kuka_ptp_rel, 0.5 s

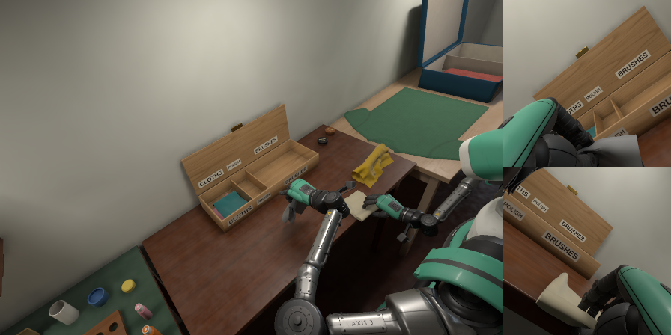R joints 45 56 -96 131 -46 -83 104, 410 -131 816, 65 -2 -76, 76 -3 65, 14, tips 16 31 125, 21 60 126, 4 61 125, -13 60 122, -28 62 109. L joints 82 56 -81 126 19 -70 78, 555 127 992, 47 -3 -88, -88 3 -47, 0, tips 14 -38 125, 18 -54 126, 3 -52 126, -12 -47 121, -27 -88 110. Torso joints 236. Base. Camera 106 564 1692, 65 -40 -65, -63 -76 -15

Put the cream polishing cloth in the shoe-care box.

R: PTP_REL {A1 -0.24, A2 0.24, A3 -0.07, A4 0.51, A5 -0.28, A6 -0.26, A7 -0.13}
R: GRIP(0.0)
R: SET_thumb({thumb_x -0.6, thumb_y 9.0, thumb_z 0.1})
R: SET_index({index_x 0.1, index_y -8.7, index_z -0.2})
R: SET_middle({middle_x 0.0, middle_y -7.6, middle_z 0.1})
R: SET_ring({ring_x 0.0, ring_y -7.7, ring_z 0.1})
R: SET_little({little_x -0.1, little_y -7.7, little_z 0.1})
L: GRIP(0.0)
